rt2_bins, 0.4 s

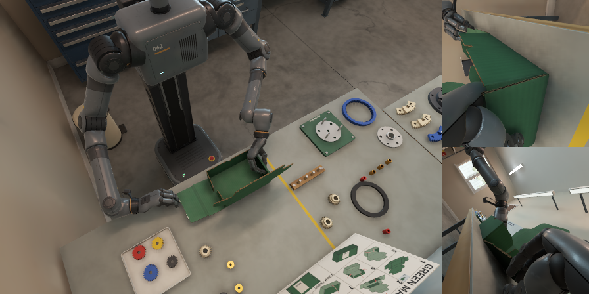R 483 -277 882, 45 59 -67, 6 73 68, 10, tips 18 35 123, 25 61 125, 6 62 125, -14 62 121. L 574 123 902, 81 9 -58, 3 98 19, 4, tips 16 -41 120, 25 -63 124, 6 -61 122, -14 -60 121. Base. Camera 821 -285 1892, -39 28 -88, 56 83 2

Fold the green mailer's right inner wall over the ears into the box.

0 133 138 133 128 127 130 177 127 124 129 128 131 129 128 131 128 128 130 128 128 128 128 128 128 128 254 128 128 128 129 128 129 128 128 128 128 128 128 128 128 128
